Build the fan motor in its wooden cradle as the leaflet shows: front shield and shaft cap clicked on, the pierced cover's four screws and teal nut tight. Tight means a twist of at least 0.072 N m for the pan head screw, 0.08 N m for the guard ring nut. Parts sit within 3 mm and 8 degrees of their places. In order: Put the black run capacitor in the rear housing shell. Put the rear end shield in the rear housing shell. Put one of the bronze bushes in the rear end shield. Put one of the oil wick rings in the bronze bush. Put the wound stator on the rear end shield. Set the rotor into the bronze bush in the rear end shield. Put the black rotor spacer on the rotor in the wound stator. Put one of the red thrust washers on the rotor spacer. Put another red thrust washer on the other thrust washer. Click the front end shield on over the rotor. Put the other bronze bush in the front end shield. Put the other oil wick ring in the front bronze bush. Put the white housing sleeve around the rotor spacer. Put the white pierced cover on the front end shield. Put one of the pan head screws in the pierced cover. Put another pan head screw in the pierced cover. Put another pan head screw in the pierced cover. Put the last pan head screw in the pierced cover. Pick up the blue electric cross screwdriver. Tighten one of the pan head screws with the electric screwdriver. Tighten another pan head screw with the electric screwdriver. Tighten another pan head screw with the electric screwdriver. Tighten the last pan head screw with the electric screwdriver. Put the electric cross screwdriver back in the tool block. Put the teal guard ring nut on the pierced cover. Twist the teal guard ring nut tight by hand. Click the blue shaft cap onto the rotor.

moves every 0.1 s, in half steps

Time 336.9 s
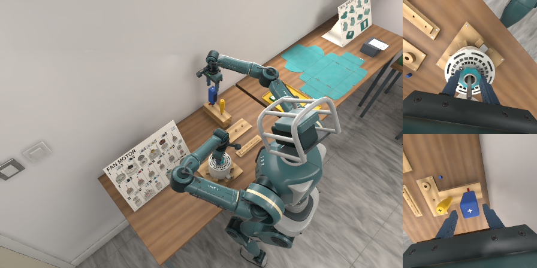C555 R501789531500600500435500576058e571744504 L509814426500600499454499411045e468743365

L500500500500614500500
L500500500500614500500
L500500500500614500500
L500500502500614500500
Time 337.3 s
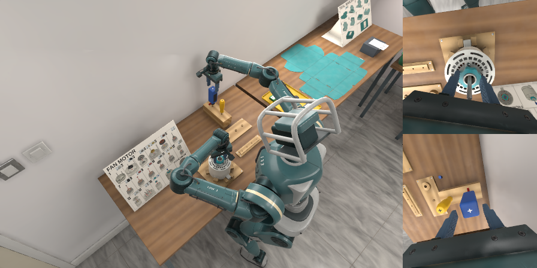C555 R501789531500600500435500576058e571744504 L509814426500600500403500474045e467745365

L500500502500610500500e500502500
L500500502500580500500
L500500502500544500500
L500500502500520500500
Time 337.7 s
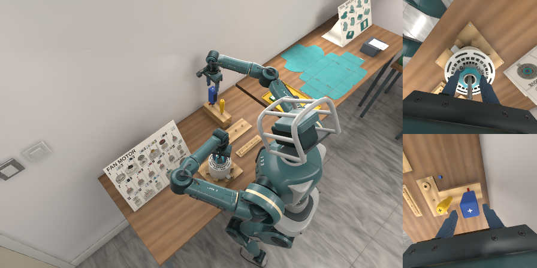C555 R501789531500600500435500576058e571744504 L509814426500600500404500529045e467746365

hold
hold
L500500502500502500510
hold
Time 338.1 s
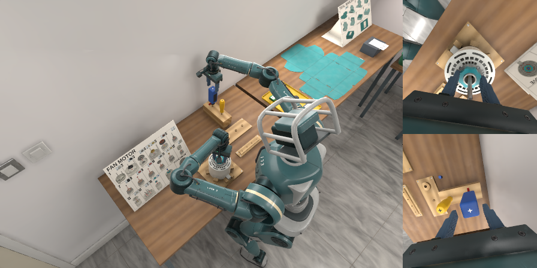C555 R501789531500600500435500576058e571744504 L509814426500600500406500534046e467746365

L500500500
hold
hold
hold
R500482500500500500475 L500480500
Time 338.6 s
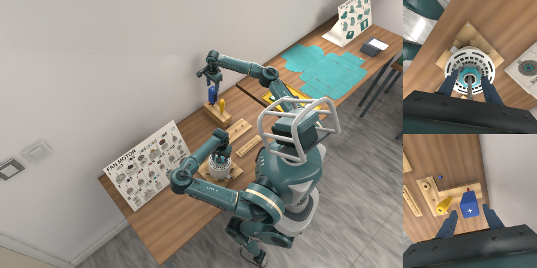C555 R501789531500600500435500576058e571744504 L509814426500600500406500535055e467746365

R500464492500496500500 L500456500
R502460462500484500500 L500424500
R504474428500472500500 L498404494
R503502404500462500500 L484404471
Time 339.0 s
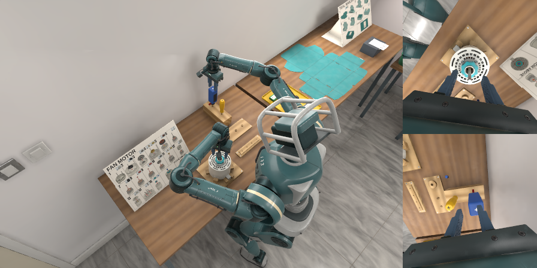C555 R501783525500600500429500571033e573741505 L509803426500600500406500534055e468739362

R502534396500454500500 L467424440500500500500
R502564400500446498500 L451450413
R503582410500442498500 L442472395e489498372
R502598426498442500500 L438488389e498508364
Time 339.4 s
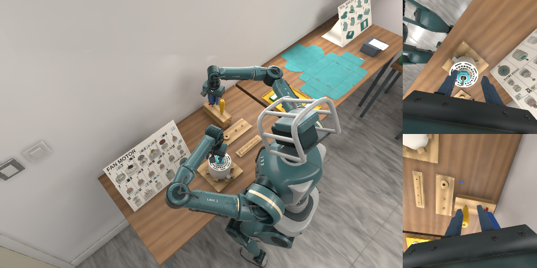C555 R502793503500600501407500537033e577746507 L499788410500600501406500534055e465735342

R501606442498442500500 L438494387
R502612458498446500500 L438498387
R500614468500450500500 L438502387
R501608480500458500500 L438508387
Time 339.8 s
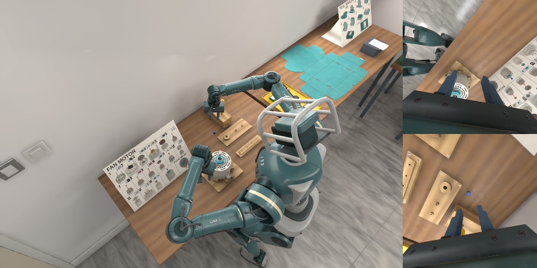C555 R502816493500600500400500498033e576756508 L486787386500600501406500534055e469741313

R501598490500466500500e492534496 L438514387
R500574496500480500500e494524496 L440520391
R500550500500490500500 L444526399
R500524500 L460530426
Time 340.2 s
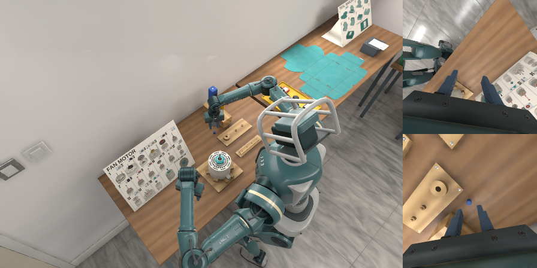C555 R502832491500600500402500481033e574762507 L475789367500600501406500535055e481751290

L475530455
L489520481
hold
hold
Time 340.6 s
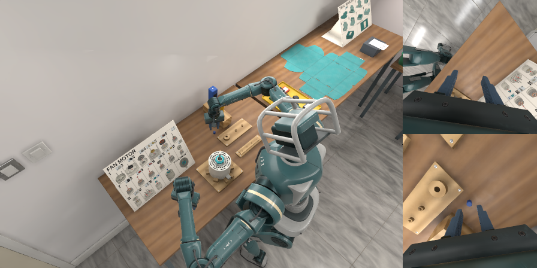C555 R502834491500600500402500480033e574763507 L470794358500600501406500535055e485753285

hold
hold
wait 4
R500522498
R502542496
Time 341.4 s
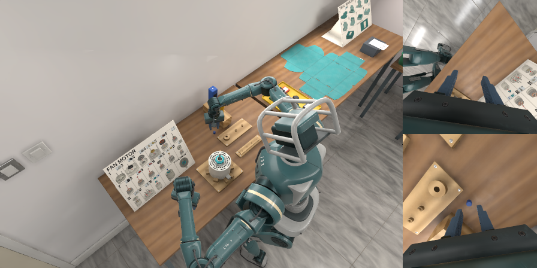C555 R502835491500600500402500480033e574763507 L470794358500600500406500535055e485753285

R502548498
R502538500
R500526498
R500516498
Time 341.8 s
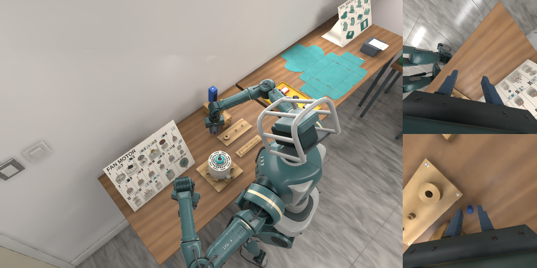C555 R502844490500600500402500480033e573767506 L470794358500600500406500535055e485753285

hold
R500502502
R500500500500502500467
R500500500
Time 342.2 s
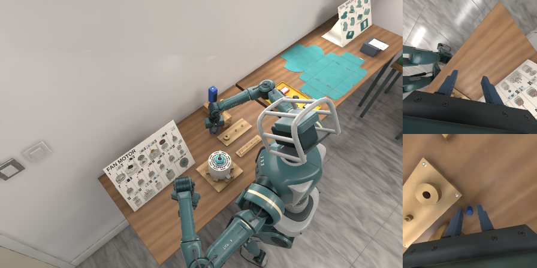C555 R502844491500600500402500480033e573768506 L470794358500600500406500535055e485753285

hold
hold
hold
hold
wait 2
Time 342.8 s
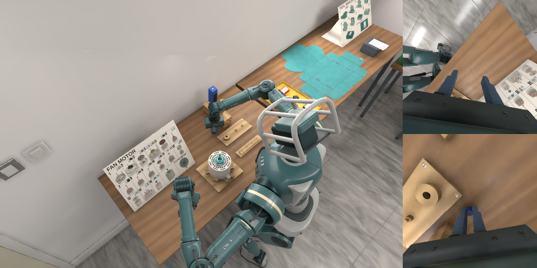C555 R502844491500600500402500481013e573768506 L470794358500600500406500535055e485753285

R500482500
R500460496
R501434480
R506420458
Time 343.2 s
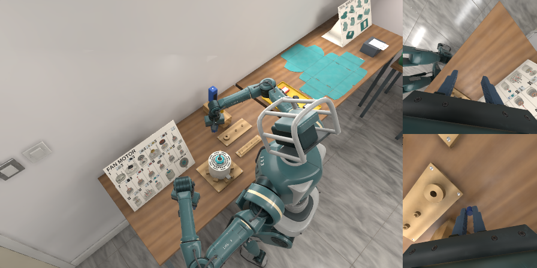C555 R502837489500600500402500481013e574764507 L470794358500600500406500535055e485753285

R507412440
R508412425
R507414413
R507420409
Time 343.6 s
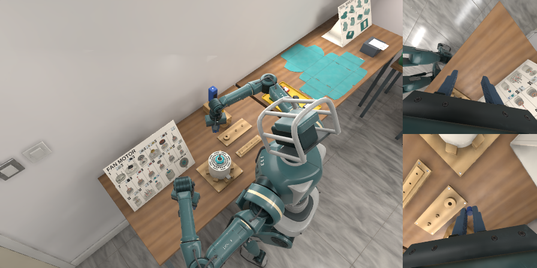C555 R504818474500600500402500481013e572756506 L470794358500600500406500535055e485753285

R509422407
R509426407e465454478
R509426403e458456472
R508430401e456456466
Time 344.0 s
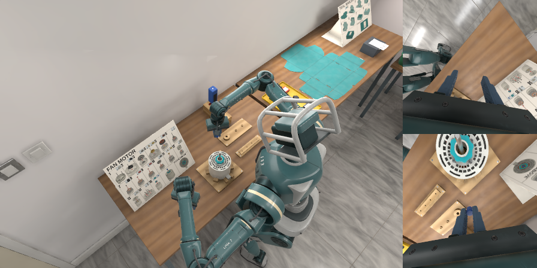C555 R505802454500600501402500481013e565747502 L470794358500600500406500535055e485753285

R508436399e452462461
R508440399e449460453
R508452401
R509470411
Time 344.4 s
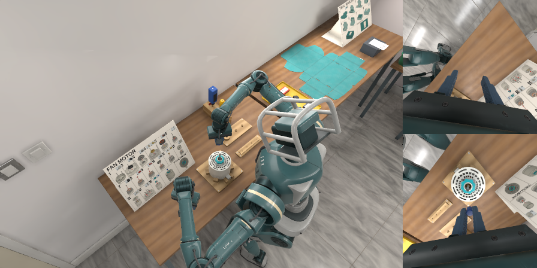C555 R507789433500600501402500481013e554739492 L470794358500600500406500535055e485753285

R505498444
R501522478
R500524496
R500510500500498500500
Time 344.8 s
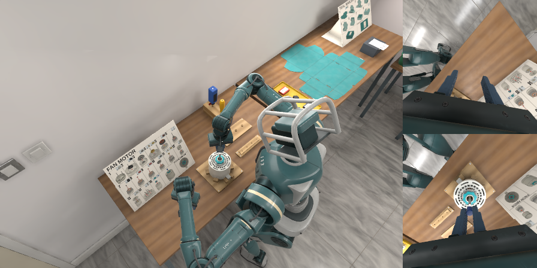C555 R508791426500600500402500481013e550739488 L470794358500600500406500535055e485753285

hold
hold
hold
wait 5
R500504500
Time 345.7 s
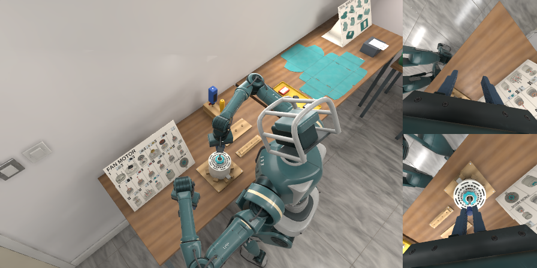C555 R508791426500600500402500481013e550739488 L470794358500600500406500535055e485753285

R500508502
R500510502
R500510502
R500512500
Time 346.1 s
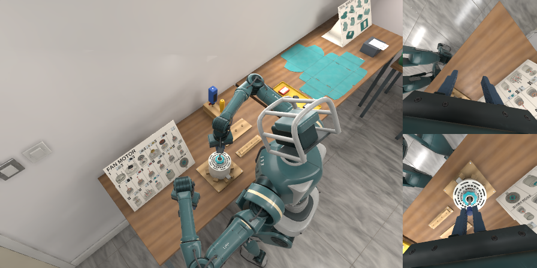C555 R508793426500600500402500481013e550740489 L470794358500600500406500535055e485753285

R500512500
R500510500498500500500
R500508502
R500510502
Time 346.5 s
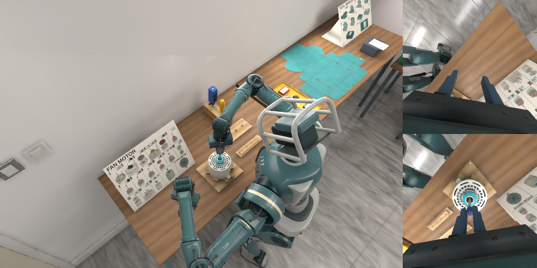C555 R508795426500600500402500481013e550742489 L470794358500600500406500535055e485753285

R500510500
R500508500
hold
R500506500
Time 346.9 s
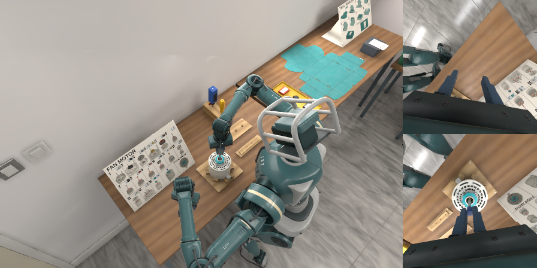C555 R508797426500600500402500481013e550742489 L470794358500600500406500535055e485753285

R500510500
R500512500
R500510500
R500510500
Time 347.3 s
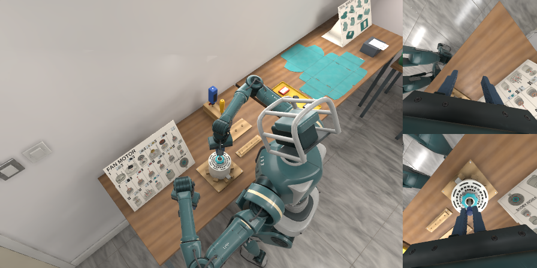C555 R508799426500600500402500481013e550744490 L470794358500600500406500535055e485753285

R500512500
R500512500
R500512500
R500512500
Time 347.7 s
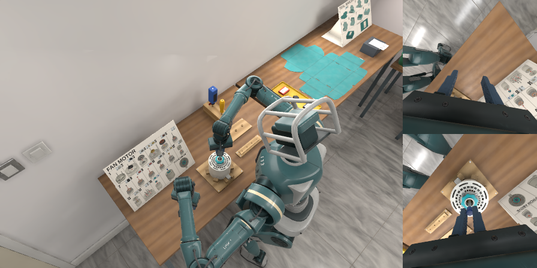C555 R508801426500600499402499481013e550745490 L470794358500600500406500535055e485753285

R500516500
hold
R500500500500500500500
hold
hold
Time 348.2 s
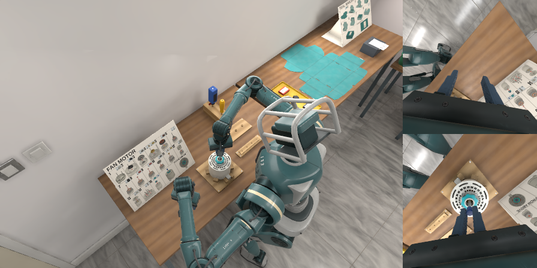C555 R508801426500600500402499481013e550745490 L470795358500600500406500535055e485753285

hold
hold
hold
R500500500500500500510
hold
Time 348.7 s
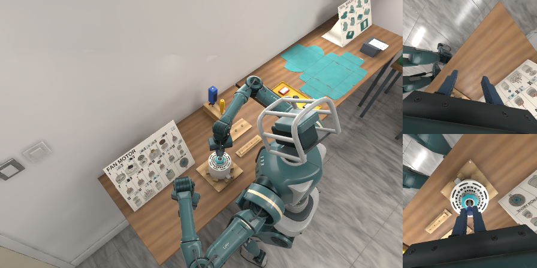C555 R508801426500600500402500481019e550745490 L470794358500600500406500535055e485753285

hold
hold
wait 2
R502484502
R502462502500500500536
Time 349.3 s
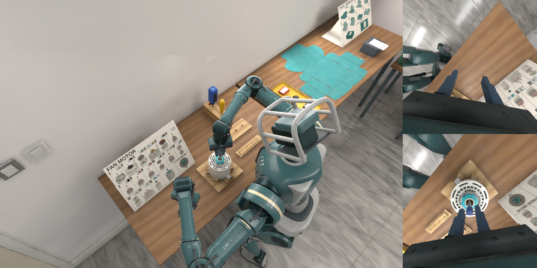C555 R508801426500600500402500481023e550744490 L470794358500600500406500535055e485753285

R506436506
R515420513
R538422536
R561436559
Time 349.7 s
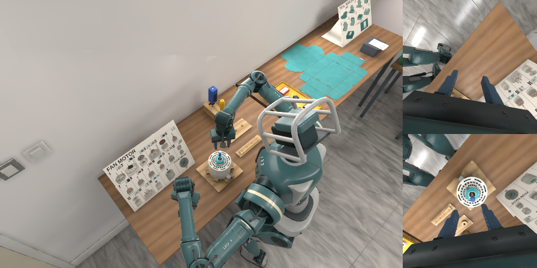C555 R512785430499600500402499481057e555737492 L470794358500600500406500535055e485753285

R574454574
R579468578
R578484576e599504552
R574498570
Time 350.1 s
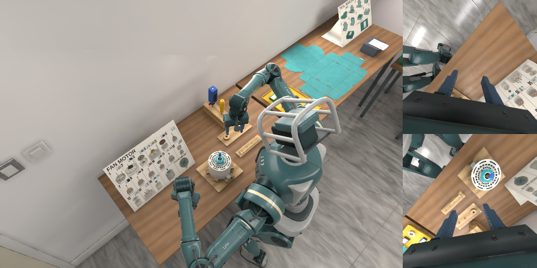C555 R528777445499600499402499481059e575737504 L470794358500600501406500535055e485753285

R553516551
R530526528
R511520509
hold
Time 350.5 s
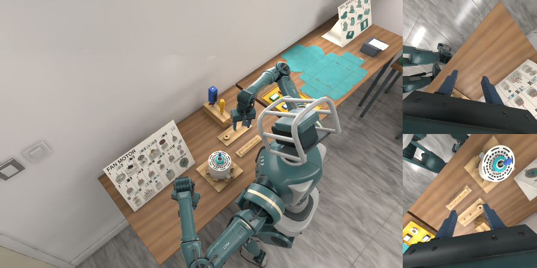C555 R535781453499600500402499481059e585740509 L470794358500600500406500534055e485753285

hold
hold
hold
hold
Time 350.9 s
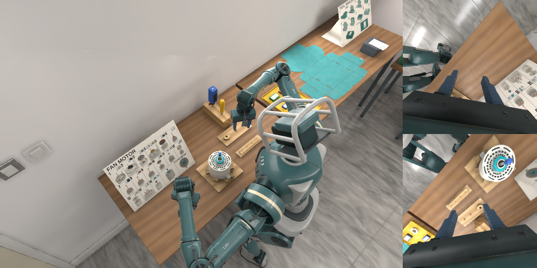C555 R535781453500600500402500481059e585740509 L470794358500600500406500535055e485753285

hold
hold
hold
hold
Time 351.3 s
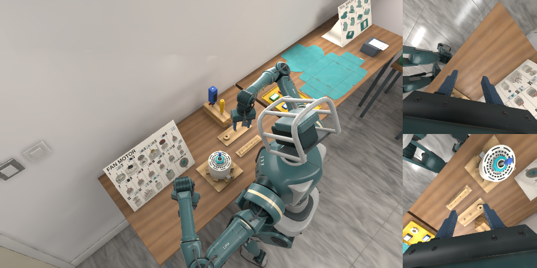C555 R535781453500600500402500481059e585740509 L470794358500600500406500535055e485753285

done
